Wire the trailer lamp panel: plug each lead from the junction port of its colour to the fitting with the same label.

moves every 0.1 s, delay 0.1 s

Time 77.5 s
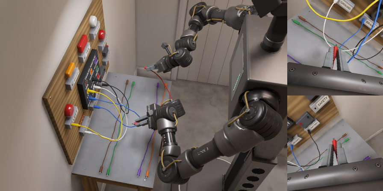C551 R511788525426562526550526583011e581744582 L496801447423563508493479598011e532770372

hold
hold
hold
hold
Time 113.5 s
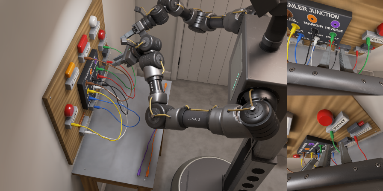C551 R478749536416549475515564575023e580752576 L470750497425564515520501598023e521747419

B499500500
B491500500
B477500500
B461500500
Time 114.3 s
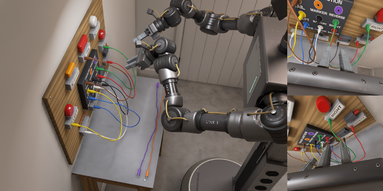C551 R493750533417549474515564575023e599752571 L486751494425565515520501598023e541747415

B450500500
L495503500500500500500 B462500500
B477500501
hold
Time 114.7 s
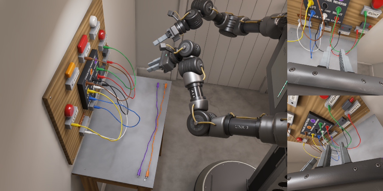C551 R519749527416549475514564575023e620752567 L512750488425564515520501598023e562747410

L495502501
hold
hold
hold
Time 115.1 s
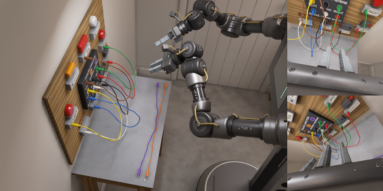C551 R520749527417549474515564575023e622752566 L513750488425564515520500598023e564747409

hold
hold
hold
hold
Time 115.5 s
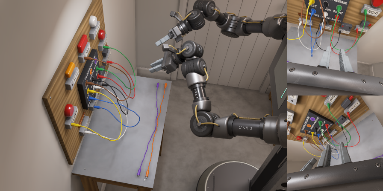C551 R521749527417549474514564575023e622752566 L513750488425564515520501598023e564747409

R504509503502504499500 L498511490500496500500
R510517505504509498500 L498521478501492500500
R517527507507514496500 L497534465502487500500
R519532508508517496500 L495540458502484500500
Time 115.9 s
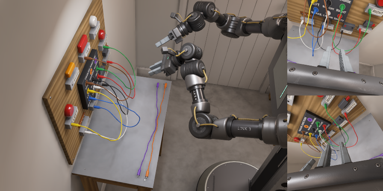C551 R521751528416550477517563576023e623753566 L512752486424564513517500599023e564748407

R520536509509519495500 L493546454502482500500
R520538511508520495500 L493547454501482500500
R520539511509520495500 L495547454501483500500
R520541510509519494500 L497546454501483500500
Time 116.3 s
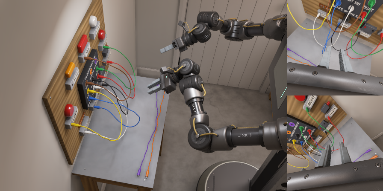C551 R528763531417556501537554576023e627758564 L510768471423564499497498600023e561751395

R518541507509518493500 L499546454502483500500
R515543506509518493500e500508492 L499546454502483500500
R512547505509518492500e495500497 L500547453501484499500
R510550505509518491500 L502546454501485499500
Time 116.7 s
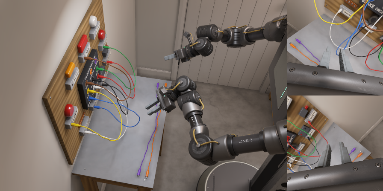C551 R536780534427561530561540568023e629764559 L509787451425564481472495596023e562755385

R508552503508517491500 L505545454500486500500
R505553500508516490500 L507545454500487500500
R503555498507517489500 L507544452500486500500
R501555495507517488500 L507544453500485499500
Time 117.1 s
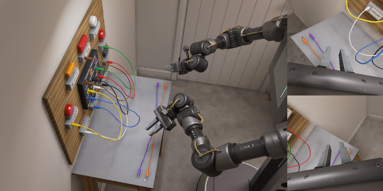C551 R539800536443564553579525556023e623764555 L510805434430564468454495589023e565760376

R499552494506518489500 L505541454500483499500
R498547493506518490500 L504538458499482499500
R498537493504518492500 L501530463498480499500
R497526492503517494500 L497522470498479498500
